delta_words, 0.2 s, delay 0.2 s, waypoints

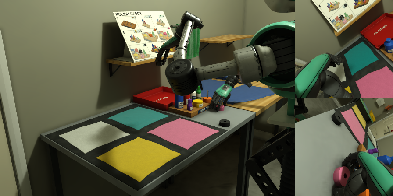R 415 548 1499, -20 97 17, -68 -1 -73, 68, tips 15 6 125, 21 88 125, 4 89 125, -13 90 121, -27 91 109. L 107 229 1216, 0 100 0, 74 0 -67, 96, tips 15 12 123, 21 -106 124, 4 -106 125, -13 -107 122, -28 -104 102. Base. Camera 1365, -1 30 95, 100 3 0

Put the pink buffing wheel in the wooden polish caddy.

R right 0 tipaway 0 close 1t500502500i500498500m500497500r500497500l500498501 L right 1 up 1 tipaway 0 B500500500
